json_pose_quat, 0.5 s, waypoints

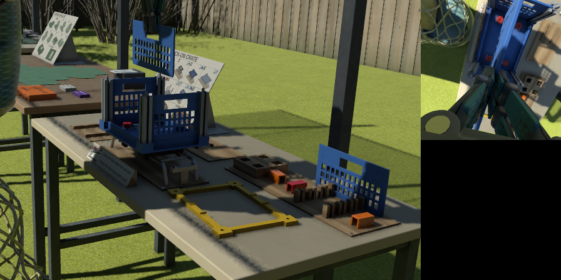R 536 -82 426, 1 -1 -100, 100 6 1, 4. Base. Camera -112 -1554 562, 48 83 -27, 87 -49 5
{"arm": {"position": [0.536, -0.082, 0.426], "rotation": [0.005, 0.686, 0.727, 0.001], "gripper": 0.004}, "base": [0.000, 0.000, 0.000]}

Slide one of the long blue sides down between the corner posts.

{"arm": {"position": [0.482, -0.018, 0.394], "rotation": [0.002, 0.685, 0.728, -0.003], "gripper": 0.000}}
